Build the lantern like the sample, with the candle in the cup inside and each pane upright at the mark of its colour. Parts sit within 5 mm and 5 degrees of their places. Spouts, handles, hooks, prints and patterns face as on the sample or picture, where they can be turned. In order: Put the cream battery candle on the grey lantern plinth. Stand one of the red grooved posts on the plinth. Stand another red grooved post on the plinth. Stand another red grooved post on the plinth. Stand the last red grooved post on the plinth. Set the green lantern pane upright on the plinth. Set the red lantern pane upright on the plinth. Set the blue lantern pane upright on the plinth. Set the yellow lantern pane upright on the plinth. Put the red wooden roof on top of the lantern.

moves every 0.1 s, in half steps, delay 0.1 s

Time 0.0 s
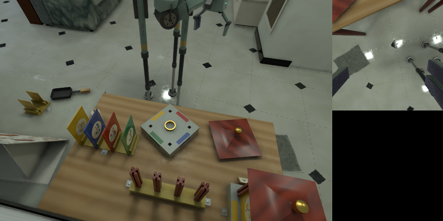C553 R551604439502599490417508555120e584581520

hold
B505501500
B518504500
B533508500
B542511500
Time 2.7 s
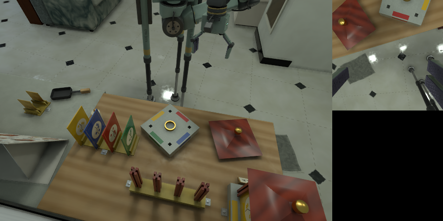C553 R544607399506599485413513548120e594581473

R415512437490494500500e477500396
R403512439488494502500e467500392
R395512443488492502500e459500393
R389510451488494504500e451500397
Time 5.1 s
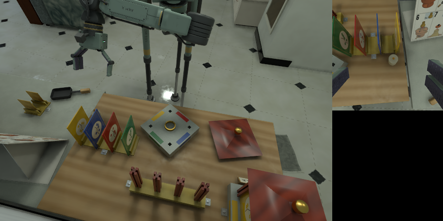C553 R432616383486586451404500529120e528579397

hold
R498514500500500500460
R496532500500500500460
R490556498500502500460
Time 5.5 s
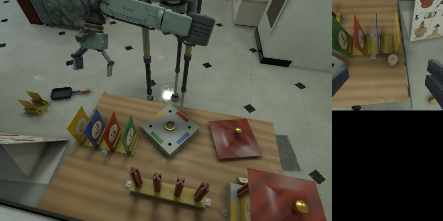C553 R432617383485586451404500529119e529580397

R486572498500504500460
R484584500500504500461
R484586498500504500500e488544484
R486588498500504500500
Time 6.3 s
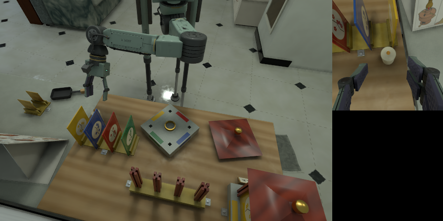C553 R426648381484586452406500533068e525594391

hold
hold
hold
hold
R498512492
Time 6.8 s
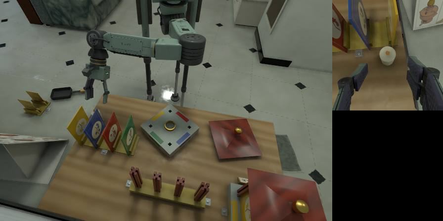C553 R426651381483586452406500533068e524595391

R494528482
R490548472
R488560466
R488558468
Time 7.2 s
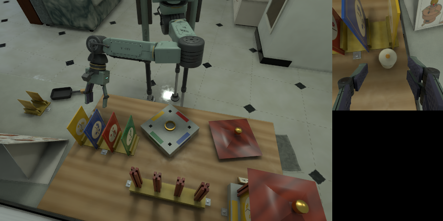C553 R424656377483586452406500533068e524598390

R490550474500500500460
R494536482500500500460
R496524486500500502460
R498512492
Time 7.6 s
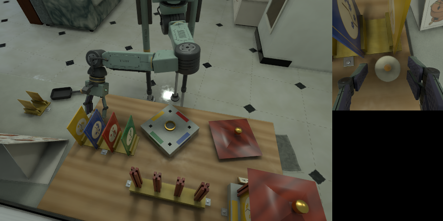C553 R422667371484586452406500533068e522604389

hold
hold
R500500500498500500460
R500500500500500500460
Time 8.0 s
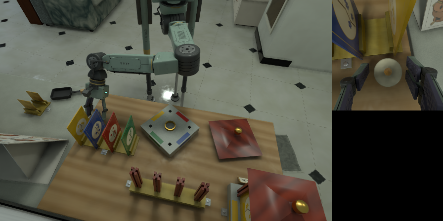C553 R422669370483586452405500533060e522605389

R500500500500500500460
R500500500500500500460
R500500500500500500490
R500500500500500500490
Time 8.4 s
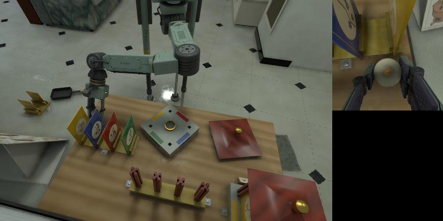C553 R422669370483586452405500533038e522605389

R500496500500500500490
R502480500
R508460500
R532440502
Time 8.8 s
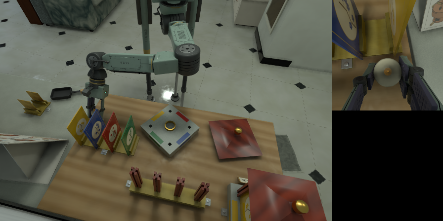C553 R422667370483586452406500533037e522604389

R560432503500498500500
R582434503500492500500
R594440505500488498500
R598444503500488498500
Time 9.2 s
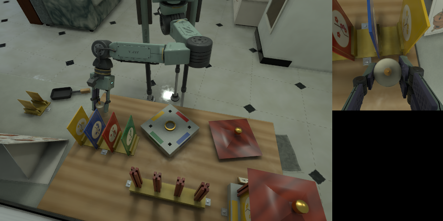C553 R431655371483586451405499532037e534597393

R598448503502488500500
R602454499502488500500
R604462493500488498500
R608476485500486498500
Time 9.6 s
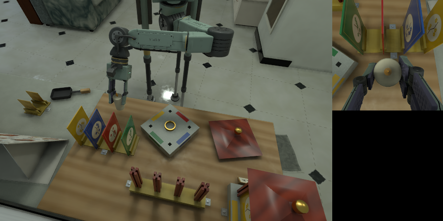C553 R455642372488586450403499523037e553592402

R608490477500486498500
R610506469500486500500
R606518465500488500500
R602528461500488500500
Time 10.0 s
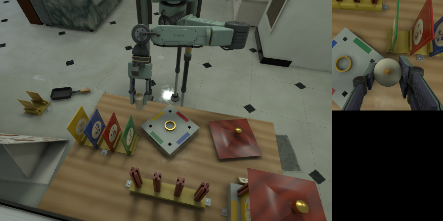C553 R478640368493586449401500513037e571594415

R595532459500488500500
R590538461500490498500
R580540465500492498500
R558540475
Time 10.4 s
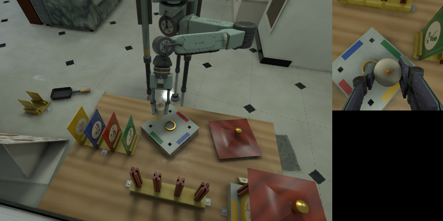C553 R499646360497586449400500505037e583600427

R534538486
R514524494
R502508500
hold
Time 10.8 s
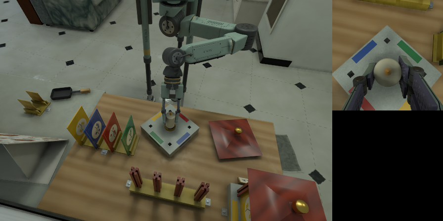C553 R507654356498586449400500503037e587605432

hold
R500504502
R502510504
R502516504500498502500
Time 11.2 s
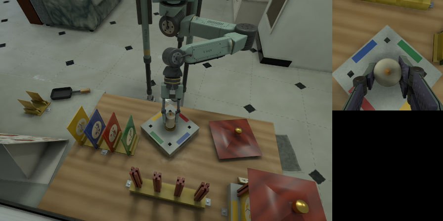C553 R507654356499586449400500503037e587605432

R500516502
R500516500500500500500
R500514500
R500508500
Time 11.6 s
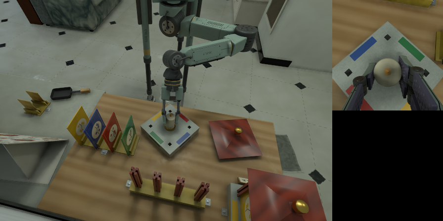C553 R507658357498586449400500503037e588607432

hold
R500502500
hold
R500502500500500500519
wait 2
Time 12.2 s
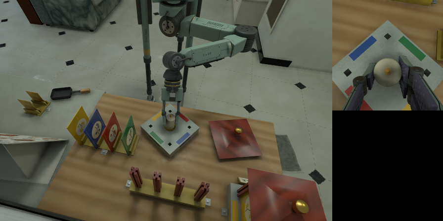C553 R508659357498586449400500503038e588608432

hold
hold
hold
hold
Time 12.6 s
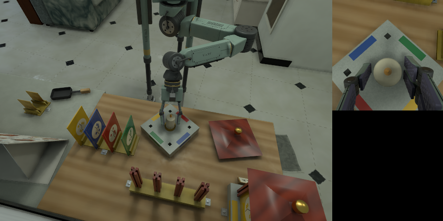C553 R507659357498586449400500503056e588608432

hold
R500480500
R500456500
R500428500
R500412496500500500490
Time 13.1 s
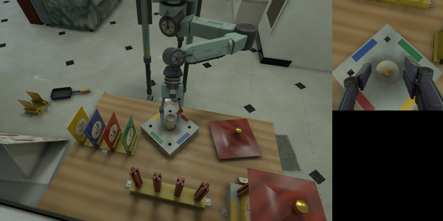C553 R507652357498586449400500503056e588606432

R502420486
R504438472
R505458444500504500500
R507474420500506500500
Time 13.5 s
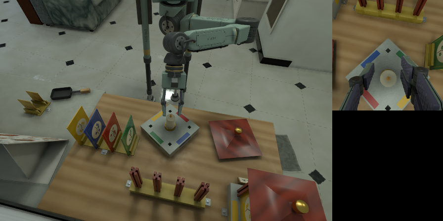C553 R508637353498586449400500503046e586598432

R511484402498508500500
R511486396496510500500
R513488392496512500500
R511492394498510500500
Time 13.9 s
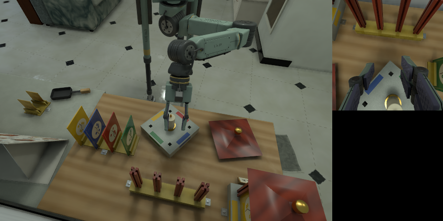C553 R510633332495586449400499510046e581597424

R511492390496510500500
R511494390496510500500
R513496392496510498500
R511500400496508498500
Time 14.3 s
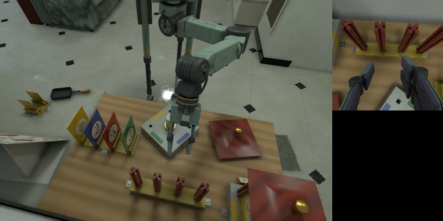C553 R513631309490585449402499517046e572599414

R505512426
R501522452498502500500
R502518476
hold
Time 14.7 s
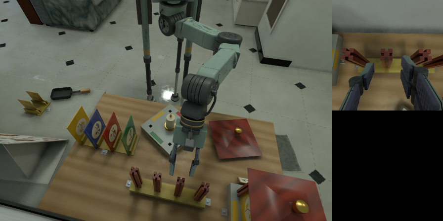C553 R514633296489585449402499521046e562601405

hold
hold
R496518490
R494534480498500498500
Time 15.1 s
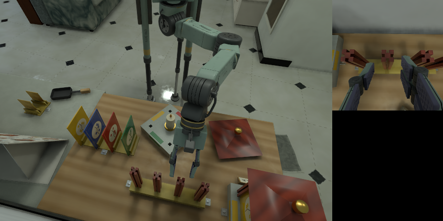C553 R514634295489585448402500521046e562601405

R494548474
R494548472498500500460
R494540476500500500460
R496530482500500500460
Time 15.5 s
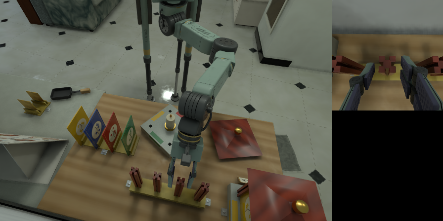C553 R513644289489585448402500521043e558606402

R500516490500500500461
hold
hold
hold
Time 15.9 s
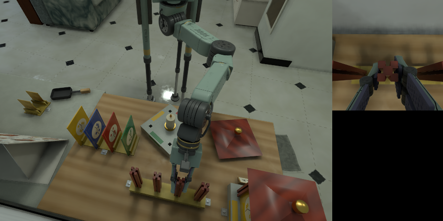C553 R513646287489585448402500521022e556608401

hold
hold
R500480500
R500458502
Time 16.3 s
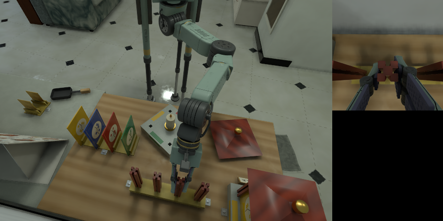C553 R513646287489585448402501521022e556608401

R502438514
R506432532
R517448562500506500500
R523472590500512500500e579500555
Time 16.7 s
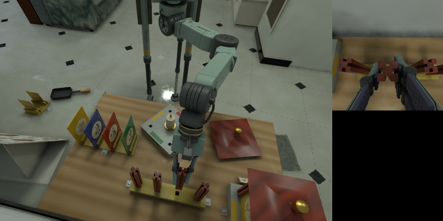C553 R514633292489584447402501521022e558602403

R527486604500518500500
R527490606502522502500
R527490608502524502500
R527490610502524500500
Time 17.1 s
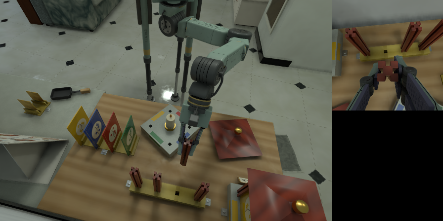C553 R519630314482584449406501534022e575602416

R525490608504524500500
R525490610504524500500
R521492608502524502500
R513494608502524502500
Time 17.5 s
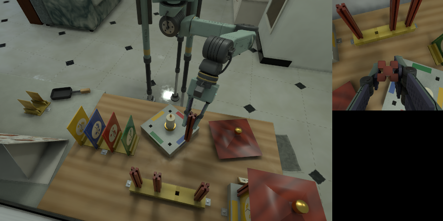C553 R524628337475584453413501549022e588605433

R497498608502524500500
R481502608502524500500
R463508602502524500500e517526542
R449514595502522500500
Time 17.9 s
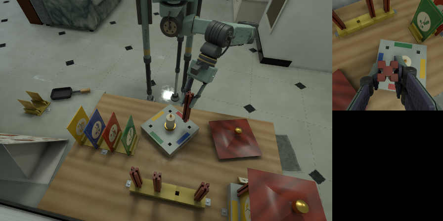C553 R522627360467584458422501563022e596610449

R439524583502520500500
R439530571502516502500
R453534551
R474534526
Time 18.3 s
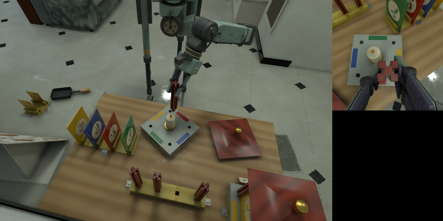C553 R510633376462585462431501572022e597614454

R488522512
R496508504
hold
hold
R502502500502502500500
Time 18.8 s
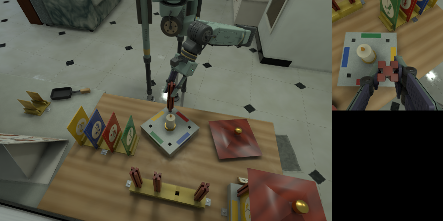C553 R508637378462585463431500572022e597616455

R502506502
R502512502
R500518500
R500522500
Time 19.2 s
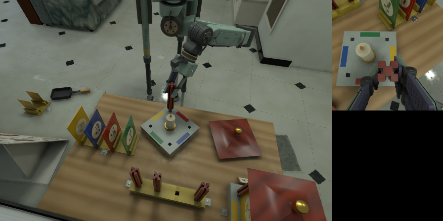C553 R508638379461585464431499573022e597617455

R500524500
R498526500
R498526498
R498526498
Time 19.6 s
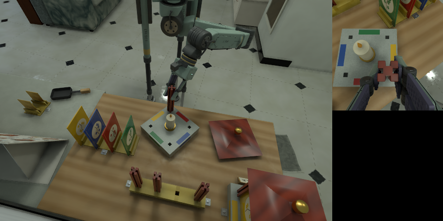C553 R508642379461585464432500573022e597620456

R498526498
R498528498
hold
hold
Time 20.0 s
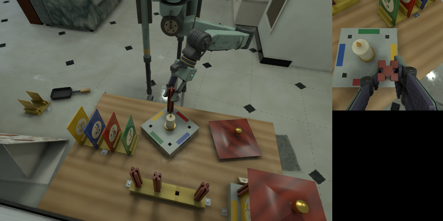C553 R508643379461584463431500573022e597621456

R500516498502498498500
R500506500502498498519
R500502500
hold
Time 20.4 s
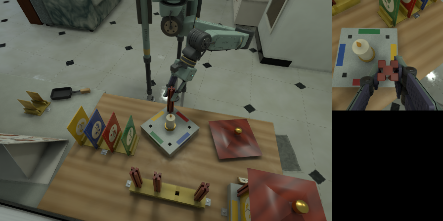C553 R508643379461584463431500572022e598621456

hold
hold
hold
hold
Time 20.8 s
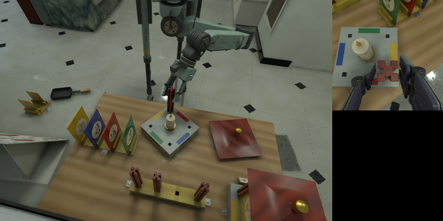C553 R508644379462585464431500572041e597620456

hold
R500480500
R500458500
R500430500
R500416498500500500505
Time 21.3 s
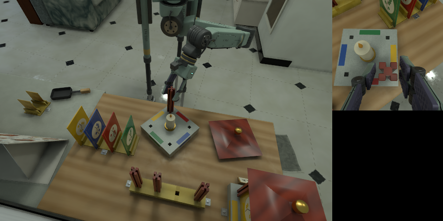C553 R508639379462585464431500572041e597617455

R494420484
R488436468500498500500
R475460444500492500500
R467476422500486500500
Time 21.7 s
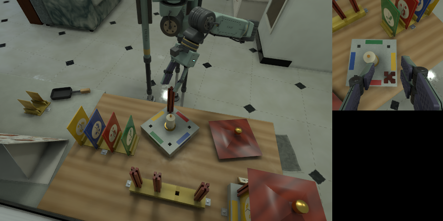C553 R507624377462585464431500572046e596607449

R463488408500480502500
R461494402498476502500
R461498400498474500500
R461500400498474500500e443472429
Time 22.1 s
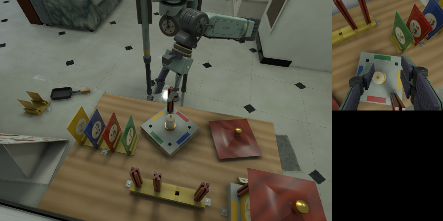C553 R499619357467585459421499562046e588598434

R461500402498474500500e441478433
R461502400496472500500
R461506402496472500500
R461510402498474500500
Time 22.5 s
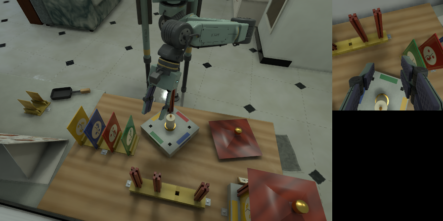C553 R491619336475585453411499546046e575592419

R463520404498474500500
R463530404496474500500
R467548414496478500500
R471558426498482500500
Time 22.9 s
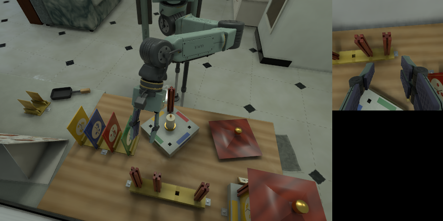C553 R483622315485585449404500528046e559589406

R483556446498488500500
R490542466
R498526484
R500510496
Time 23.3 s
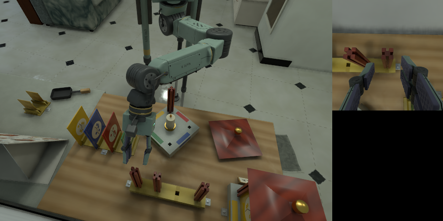C553 R479633303489584447402500520046e549594399

hold
R500500500
R500502498
R498516490
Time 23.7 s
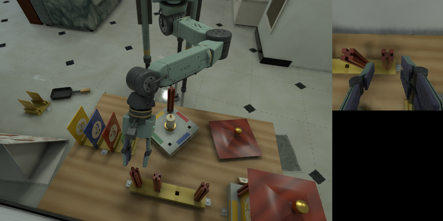C553 R479634303489584447402500520046e549595399

R496532480500502500500
R494546472
R494550470500502500460
R494542474498500500460
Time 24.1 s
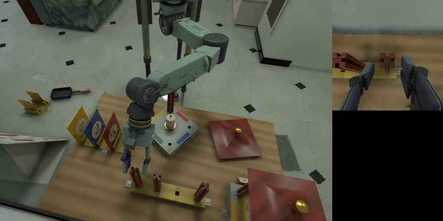C553 R478641298489584447402500521046e547598397

R496530480500500500460
R498514490500500500461
hold
hold
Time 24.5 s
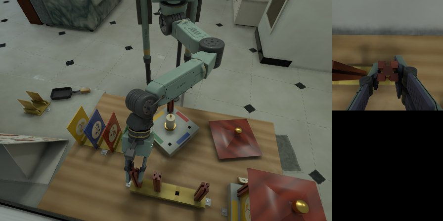C553 R477646295488584447402500521023e544602395

hold
hold
hold
R500482500
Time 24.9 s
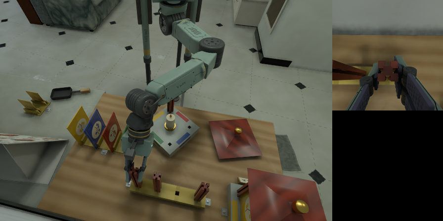C553 R477646295488584447402500521022e544602395

R500462500
R500436504
R500426512
R506438534500506498500
